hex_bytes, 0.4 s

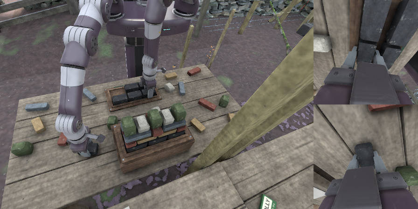R -250 689 261, 1 100 0, -8 0 100, 45. L 9 677 609, 0 100 0, -36 0 93, 51. Base. Camera 1513, 7 79 61, 100 -8 0

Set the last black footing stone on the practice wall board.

80A9ED6677EE80D7A99DA6EB7655FD8018038E8598800800800
